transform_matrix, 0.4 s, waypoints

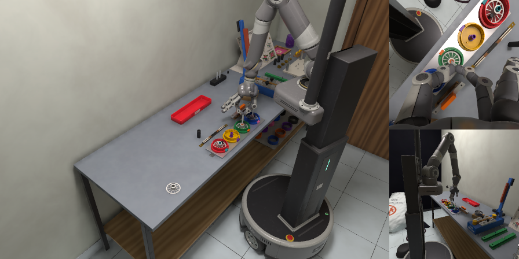R 296 215 928, -14 21 -97, 54 83 10, 0, tips 0 -9 174, 30 119 162, 0 11 177, -30 118 163. Base. Camera -777 1211 1949, 66 -41 -62, -53 -85 0
matrix: -0.826 0.545 -0.144 0.296 0.513 0.833 0.209 0.215 0.234 0.099 -0.967 0.928; gripper: 0.000; thumb: 0.000 -0.009 0.174; index: 0.030 0.119 0.162; middle: 0.000 0.011 0.177; ring: -0.030 0.118 0.163
base: 0.000 0.000 0.000

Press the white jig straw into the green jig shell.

matrix: -0.824 0.547 -0.147 0.295 0.517 0.833 0.198 0.215 0.231 0.087 -0.969 0.928; index: 0.030 0.120 0.162; ring: -0.030 0.118 0.162
